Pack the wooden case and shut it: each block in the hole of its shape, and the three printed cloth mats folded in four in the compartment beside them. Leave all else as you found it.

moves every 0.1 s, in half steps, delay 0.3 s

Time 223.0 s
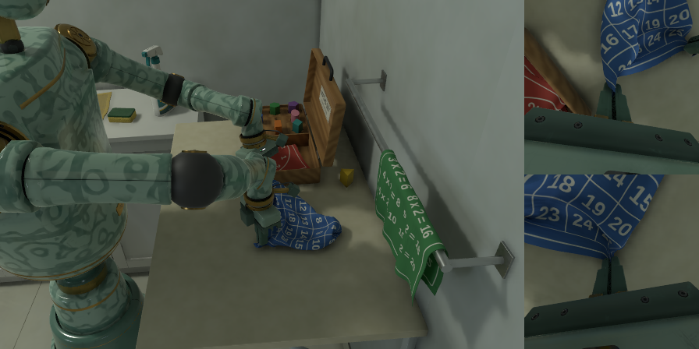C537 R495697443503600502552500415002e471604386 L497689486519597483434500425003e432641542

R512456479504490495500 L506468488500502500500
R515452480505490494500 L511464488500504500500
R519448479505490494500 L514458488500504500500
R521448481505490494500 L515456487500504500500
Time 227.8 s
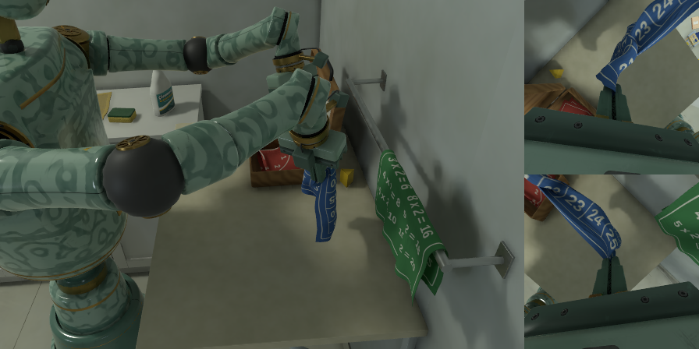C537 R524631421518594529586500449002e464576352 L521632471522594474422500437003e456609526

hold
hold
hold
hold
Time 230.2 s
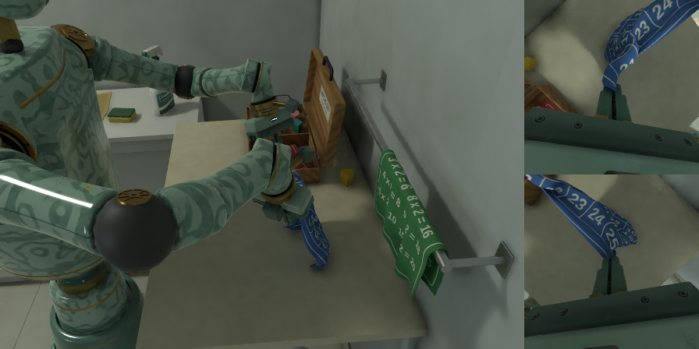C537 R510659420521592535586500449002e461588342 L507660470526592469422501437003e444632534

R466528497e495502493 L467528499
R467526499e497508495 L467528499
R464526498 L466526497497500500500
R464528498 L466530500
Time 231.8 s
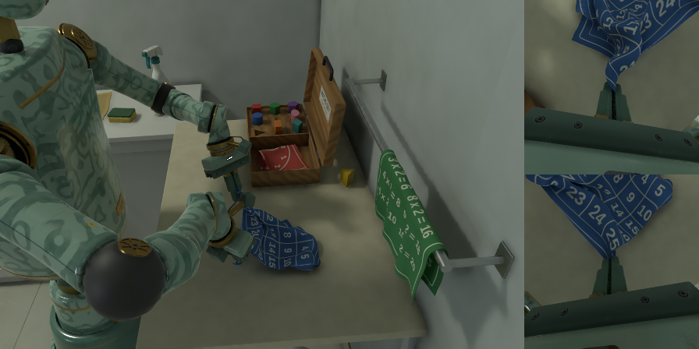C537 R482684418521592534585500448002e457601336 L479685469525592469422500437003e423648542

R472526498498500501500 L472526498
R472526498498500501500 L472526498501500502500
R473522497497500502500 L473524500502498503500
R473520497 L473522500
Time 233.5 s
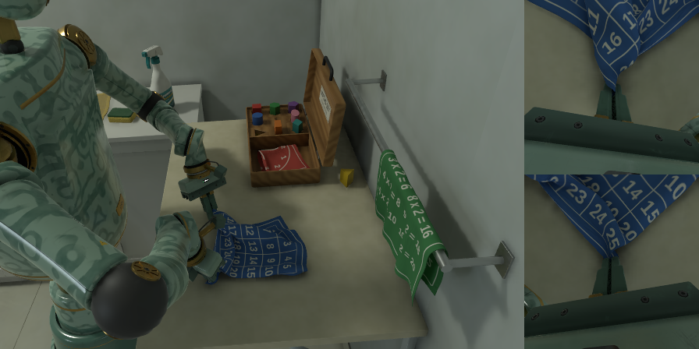C537 R466699417518594529585500448002e456613337 L462700467521594473422500437003e412654543

R497504495489500505500 L498502504510500508500
R497506492486500508500 L496502505511500509500
R496506491485502510510 L495502506512500511500
R494504492487500509504 L495502506514502510500
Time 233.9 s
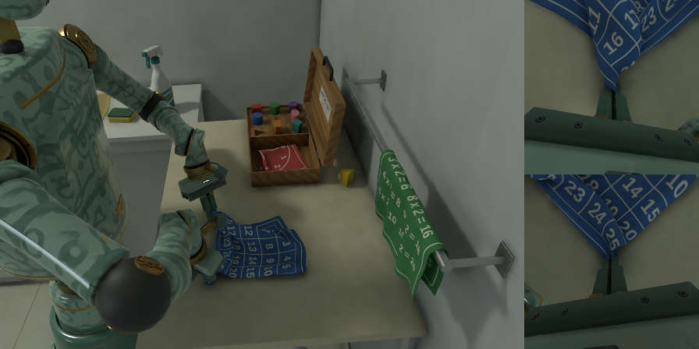C537 R465699416515595525586500449003e457612338 L462700468519596477423500437003e414654542

R497502495487500506500 L496502505512502506507
R498500497491500504507 L495500503508500504500
R498500497493500505516 L495502503503500505510
L498502501502500503500
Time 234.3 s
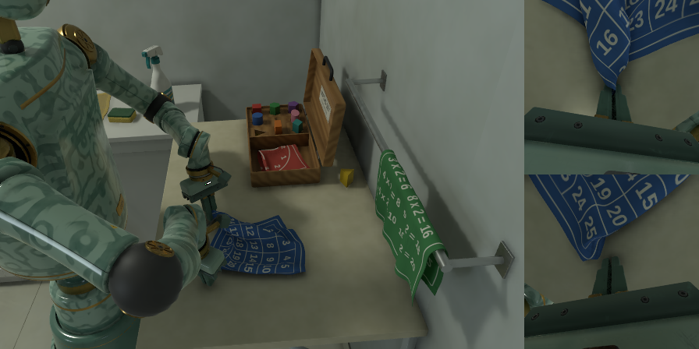C537 R464700415510598516586500448003e460610343 L461701469512598486422500437005e418653539

R500500500498500501510 L500500500501500502509
hold
R498500501500500500509 L499498498500500500509
R498496501500498500500 L500494500
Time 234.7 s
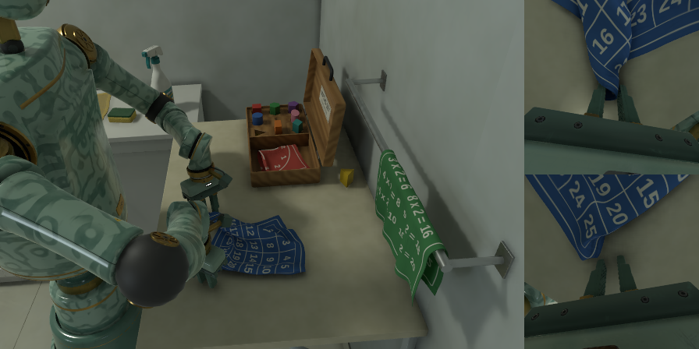C537 R464700414507599512586500448029e462609345 L460701470509599489422500437028e420653538

R499488498500496500506 L500488500500504500507
R500478497500494500500 L500478503503508500500
R502468496498490501504 L501470504504510502504
R507460495496486501500 L505460504504514502500
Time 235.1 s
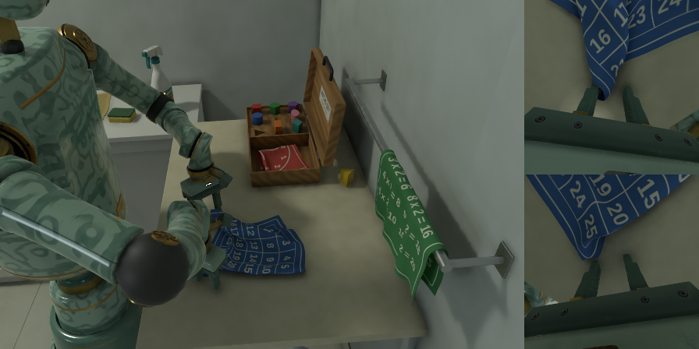C537 R464699414507599512586500449044e462608346 L460700470509599489422500438044e421653538

R512456496494482502500 L511456502504518502500e528480498
R522458499494478502500 L521458502504522502500
R532462500494474502500 L532460500505526504500
R543466499494470502500 L541464496507530503500
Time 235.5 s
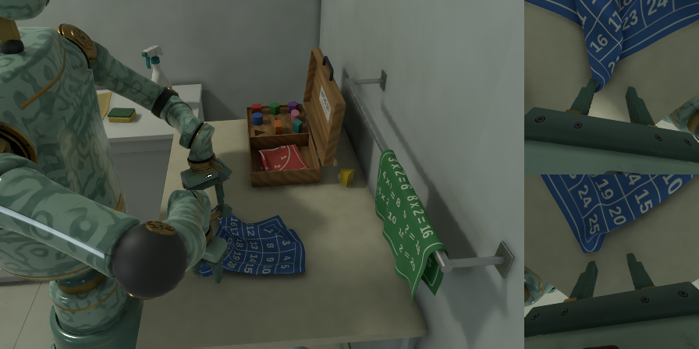C537 R465692413505599510590499457048e462603345 L461693470507599491416501445048e425649539

R549468500494468502503 L550470494507532503500
R552470500494468502500 L553470495506532501500
R552472500493468500500 L551470496506532501500
R547472501494472499500 L545472495506528501500e531480471
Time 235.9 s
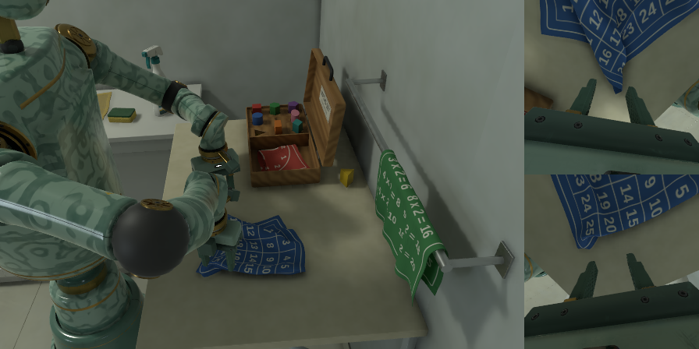C537 R473684413502600506597499477048e464595346 L469685470503600494407501464048e433644536

R540476501496476501500 L538476495506524501500
R527484500496482501500 L527484496504518499500
R517490500497488500500 L517490500502510499500
L507494500502504499500
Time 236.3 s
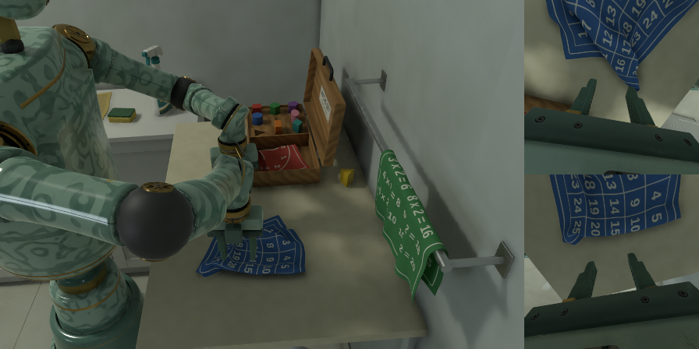C537 R484678414500600502600500499051e465591349 L480679469500600498401500486048e442638530

hold
L499500498500500500500
hold
R498500501500500500497
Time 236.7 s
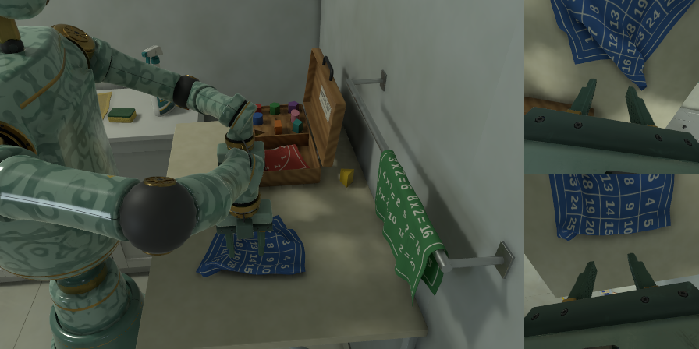C537 R487676414500600500600500507051e466591351 L483677469500600500400500493048e444636527

R495502503500502500500 L503502500500498500500
R487506506500504500494 L507506500500494500494
R475514513500506500500 L515514497500490500500
R465518517500510500493 L521520495500488500488
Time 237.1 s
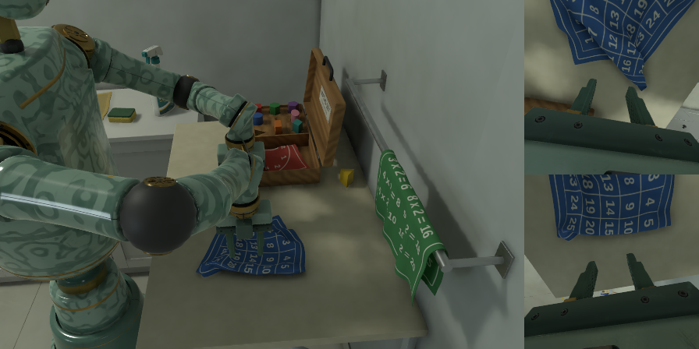C537 R487676414500600500600500507048e466591351 L483677469500600500400500493048e444636527

R457522523500512500500 L524524493500484500500
R452528526500514500492 L529528492500480500493
R448530527500516500500 L531528493499480498500
R450528526500516500493 L533528494499480498493
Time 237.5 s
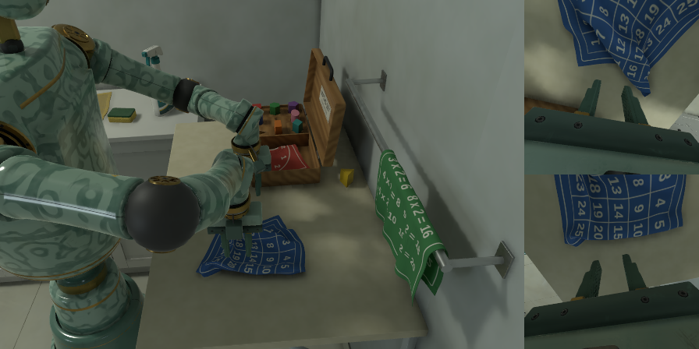C537 R481679417500600500600500501035e467592353 L487681468499600500401500485035e445637525

R452528526500514500500 L530528494502480499500
R456528524500514500497 L527530493502482499496
R462528519500512500500 L523530494499486498500
R470528513500508500500 L517530496499488498500
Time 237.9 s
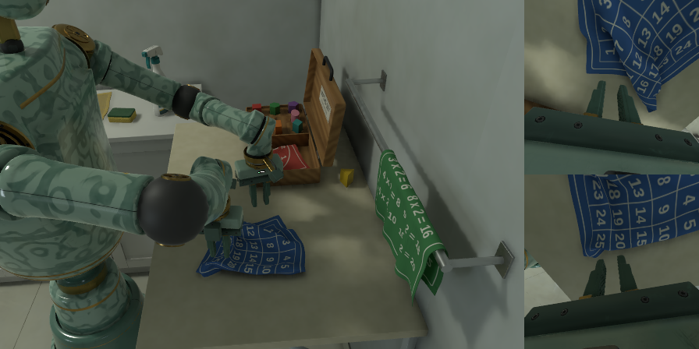C537 R470686423500600500599500489020e468595359 L494687467499600500405499470021e445639519

R481530508 L512528499
R492530503501502502500 L506528498
R497528502 L502528499499498498500
R497526500500500500500 L500526500
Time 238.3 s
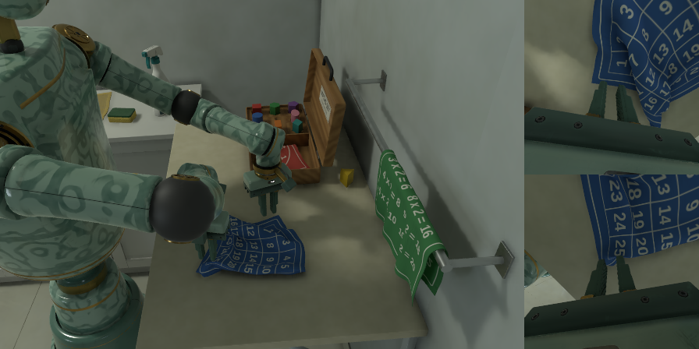C537 R463693427501600500598499481017e470600365 L499694466500600500408500460017e446641514

R497522500 L498520501500500500500
R500516500 L500514500
R500510500 L499510498
R500508500 L499508498
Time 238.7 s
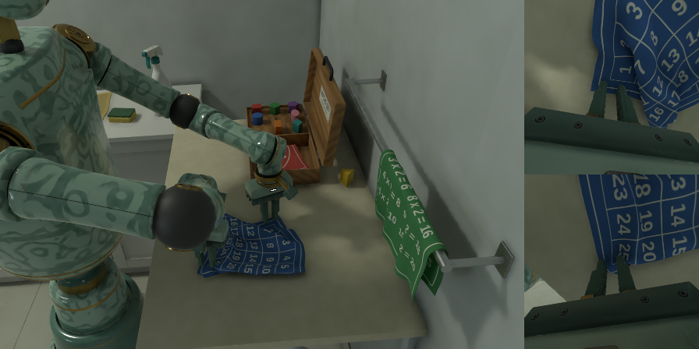C537 R462699427500600500598500481017e469605366 L500700466500600500409500459017e445642512

L500504500500500500497
R500502500500500500497 L498506501500500500496
L498506501500500500509
L497506500
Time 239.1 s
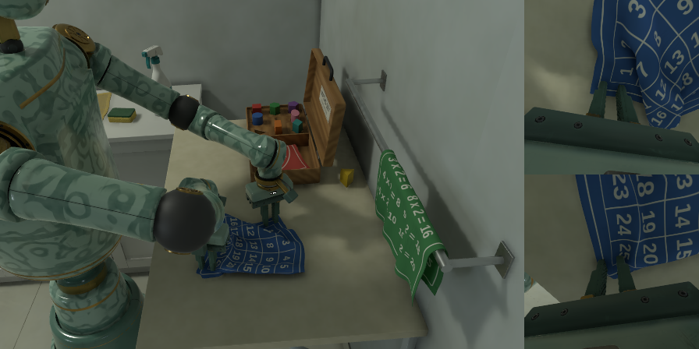C537 R462701427500600500598500481017e469607366 L500702466500600500409500459017e444643511

hold
hold
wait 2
L500506503
R500502500500498500500 L502506506
